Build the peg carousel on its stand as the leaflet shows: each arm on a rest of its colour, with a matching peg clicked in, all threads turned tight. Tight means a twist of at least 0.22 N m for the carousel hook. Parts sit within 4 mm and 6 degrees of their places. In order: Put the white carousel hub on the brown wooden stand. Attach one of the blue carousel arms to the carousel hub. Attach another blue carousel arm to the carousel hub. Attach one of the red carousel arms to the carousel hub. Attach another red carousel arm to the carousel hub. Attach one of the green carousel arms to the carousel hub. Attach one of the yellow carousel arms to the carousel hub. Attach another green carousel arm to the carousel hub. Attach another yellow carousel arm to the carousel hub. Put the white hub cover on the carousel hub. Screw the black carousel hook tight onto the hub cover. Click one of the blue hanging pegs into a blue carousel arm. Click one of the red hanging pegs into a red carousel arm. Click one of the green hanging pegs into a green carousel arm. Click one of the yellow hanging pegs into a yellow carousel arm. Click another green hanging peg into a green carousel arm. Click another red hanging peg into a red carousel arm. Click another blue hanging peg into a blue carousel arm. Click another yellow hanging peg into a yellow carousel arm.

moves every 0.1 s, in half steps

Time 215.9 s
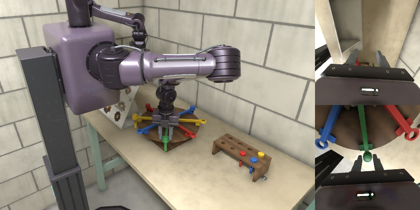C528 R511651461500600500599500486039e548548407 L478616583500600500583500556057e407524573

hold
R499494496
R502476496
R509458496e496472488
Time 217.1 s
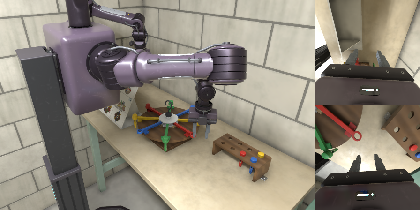C528 R551644454499600500599501486040e545542388 L478616583500600500583500556057e407524573

R615514479
R615514479501498497500e507500524
R615518477
R612518479e512524538
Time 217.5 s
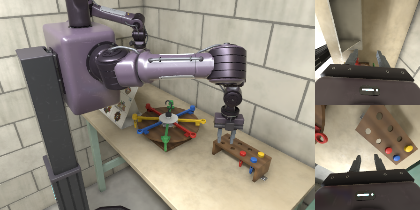C528 R577648449499600500599501487040e546543392 L478616583500600500583500556057e407524573

R594522481e511534541
R573526486
R540534492
R514540495
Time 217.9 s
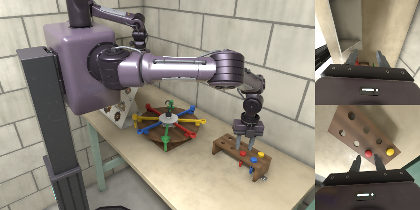C528 R594655446499600500599501487040e548549399 L478616583500600500583500556057e407524573

R501536497
R497524499500500500460
R497510499
R497502499
